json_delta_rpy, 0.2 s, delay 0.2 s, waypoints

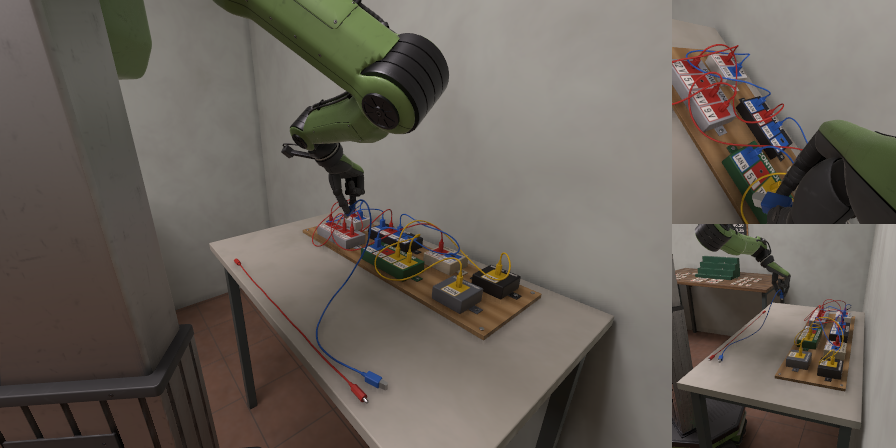R 287 -399 1019, -12 -15 -98, 78 -63 0, 2, tips 16 36 124, 16 60 126, 6 45 62, -10 37 59. Base. Camera -453 -325 1258, 93 -5 -36, -6 -100 -2

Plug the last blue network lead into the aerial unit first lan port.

{"arm": {"position": {"x": -37.1, "y": -54.2, "z": 32.8}, "rotation": {"roll": -12.2, "pitch": 7.3, "yaw": -2.3}, "grip": 0.00, "thumb": {"thumb_x": 3.4, "thumb_y": 32.7, "thumb_z": -16.9}, "index": {"index_x": 6.9, "index_y": -33.6, "index_z": -18.8}, "middle": {"middle_x": 0.0, "middle_y": 0.1, "middle_z": 0.0}, "ring": {"ring_x": 0.0, "ring_y": 0.0, "ring_z": 0.1}}}
